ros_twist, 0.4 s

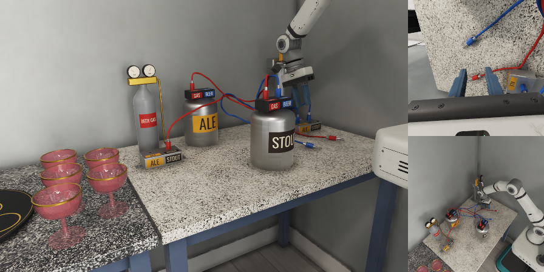R 589 19 155, -30 -12 -95, 93 18 -31, 32. Camera -240 733 375, 89 -34 -31, -37 -93 -4

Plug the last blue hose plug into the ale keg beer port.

twist: {linear: {x: -0.016, y: 0.010, z: -0.004}, angular: {x: 0.27, y: 0.23, z: 0.61}}
gripper: {position: 0.032}
